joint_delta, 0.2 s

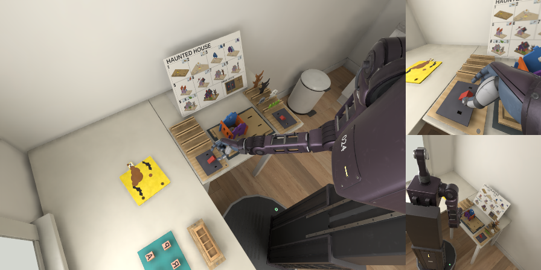R joints -15 7 -2 70 12 3 54, 376 -180 59, 51 50 -70, 73 -69 3, 24, tips 13 14 104, 13 64 105, 5 36 63, -8 33 55, -18 33 50. Torso joints 926. Base. Camera 353 242 921, 10 -50 -86, -97 -25 3

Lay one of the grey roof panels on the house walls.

R532495488426500543500493t500504500i500496500m500500500r500500499l500500500 B500500500
